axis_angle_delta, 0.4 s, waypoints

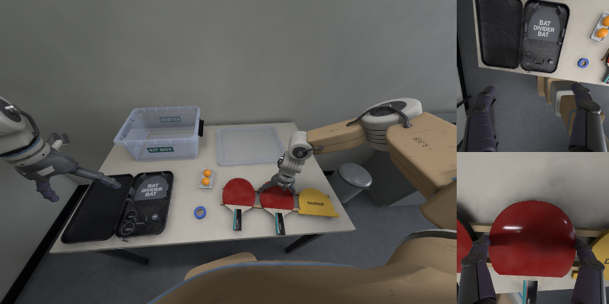R 353 -318 807, 0 1 -100, -34 -94 -1, 126, tips 0 -78 144, 0 76 144. L 380 300 1082, 0 0 -100, 0 -100 0, 126, tips 0 75 146, 0 -74 147. Base. Head -15 48. Camera 94 -20 1456, 65 -17 -74, -26 -97 0

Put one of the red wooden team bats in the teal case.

right position: 0.0 0.0 1.1; rotation: -0.89 0.42 0.19 0.3; gripper: 12.5; thumb: 0.0 2.2 0.7; index: 0.0 -3.2 0.9
base: 0.0 0.0 0.0
